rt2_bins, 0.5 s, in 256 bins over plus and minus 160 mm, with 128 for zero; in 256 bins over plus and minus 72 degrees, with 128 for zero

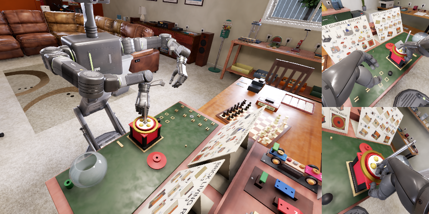R 429 31 124, 3 -6 -100, 71 -70 7, 14, tips 18 25 107, 18 65 108, 7 43 68, -10 42 59, -22 40 53. L 412 273 242, -18 -52 -84, -94 34 0, 27, tips 15 -26 125, 23 -68 125, 6 -68 125, -10 -40 66, -21 -39 59. Base. Camera 918 -409 680, -53 61 -59, 72 69 7

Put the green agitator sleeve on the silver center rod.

0 109 116 142 131 126 133 207 128 129 128 128 129 128 127 129 131 128 128 130 128 128 130 128 128 128 128 128 128 184 128 128 128 128 128 128 128 128 128 128 128 128 128 128 128 128 128 128
